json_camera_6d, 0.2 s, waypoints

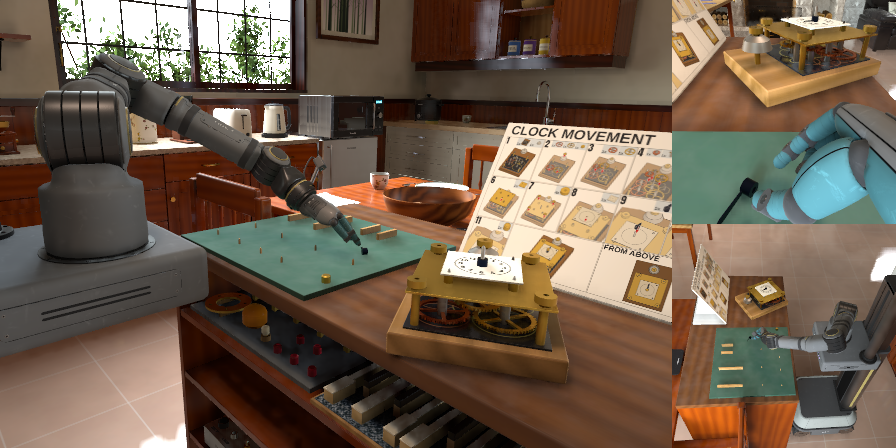R 33 28 965, 62 66 42, 34 25 -91, 14, tips 12 21 105, 13 57 105, 5 37 63. Base. Camera 323, 1 -97 -26
{"arm": {"position": [0.033, 0.028, 0.965], "rotation": [0.706, -0.705, 0.066, 0.339, 0.254, -0.906], "gripper": 0.014, "thumb": [0.012, 0.021, 0.105], "index": [0.013, 0.057, 0.105], "middle": [0.005, 0.037, 0.063]}, "base": [0.000, 0.000, 0.000]}

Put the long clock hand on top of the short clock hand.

{"arm": {"position": [0.043, 0.041, 0.973], "rotation": [0.704, -0.706, 0.072, 0.339, 0.245, -0.908], "gripper": 0.014, "thumb": [0.013, 0.021, 0.104], "index": [0.013, 0.058, 0.105], "middle": [0.005, 0.037, 0.063]}, "base": [0.000, 0.000, 0.000]}
